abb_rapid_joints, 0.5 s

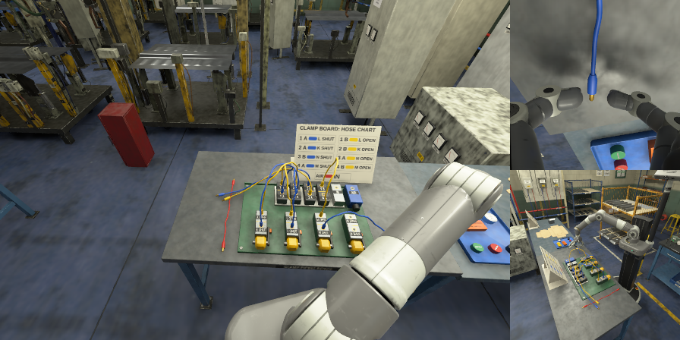R joints 65 65 -8 67 -5 52 -56, 299 -660 36, 0 -6 -100, 85 -52 3, 28, tips 0 -26 157, 30 125 157, 0 25 160, -30 125 157. Torso joints 893. Base. Head -13 45. Camera 19 138 905, 69 -16 -71, -22 -97 0
MoveAbsJ [65.1,65.3,-7.9,67.2,-5.5,52.2,-56.1], vmax, fine, tool0;
g_MoveTo 27.8;
Set_thumb [0.0,-26.5,157.4];
Set_index [30.3,124.6,156.9];
Set_middle [0.0,24.6,159.7];
Set_ring [-30.3,124.7,156.8];
Set_torso [892.9];
Set_base [0.0,0.0,0.0];
Set_head [-12.9,45.2];

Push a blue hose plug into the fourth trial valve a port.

MoveAbsJ [65.3,67.6,-7.8,66.2,-4.8,50.5,-55.1], vmax, fine, tool0;
g_MoveTo 28.1;
Set_thumb [0.0,-26.3,157.5];
Set_index [30.3,124.7,156.8];
Set_middle [0.0,25.3,159.8];
Set_ring [-30.3,124.8,156.7];
